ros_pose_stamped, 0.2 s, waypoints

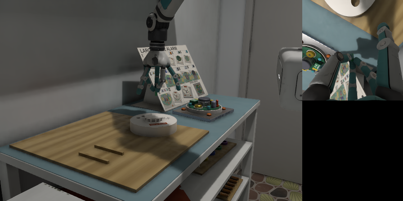R 589 -353 114, 2 0 -100, 81 -59 2, 5, tips 0 -11 146, 93 -30 144, 6 8 146, -7 9 146, -89 -29 145. Base. Camera 187 655 326, 38 -90 -23, -92 -39 0
pose: {position: {x: 0.5894, y: -0.3534, z: 0.1141}, orientation: {x: 0.892, y: 0.452, z: 0.010, w: 0.006}}
gripper: {position: 0.0048}
thumb: {thumb_x: 0.0000, thumb_y: -0.0106, thumb_z: 0.1463}
index: {index_x: 0.0934, index_y: -0.0302, index_z: 0.1438}
middle: {middle_x: 0.0057, middle_y: 0.0077, middle_z: 0.1465}
ring: {ring_x: -0.0066, ring_y: 0.0088, ring_z: 0.1464}
little: {little_x: -0.0889, little_y: -0.0288, little_z: 0.1451}
base: {forward: 0.0000, left: 0.0000, turn_left: 0.000}

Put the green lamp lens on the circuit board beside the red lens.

pose: {position: {x: 0.5466, y: -0.3846, z: 0.1142}, orientation: {x: 0.892, y: 0.452, z: 0.007, w: 0.003}}
gripper: {position: 0.0000}
thumb: {thumb_x: 0.0000, thumb_y: -0.0015, thumb_z: 0.1412}
index: {index_x: 0.0933, index_y: -0.0301, index_z: 0.1439}
middle: {middle_x: 0.0003, middle_y: 0.0000, middle_z: 0.1415}
ring: {ring_x: -0.0015, ring_y: 0.0021, ring_z: 0.1420}
little: {little_x: -0.0888, little_y: -0.0287, little_z: 0.1450}
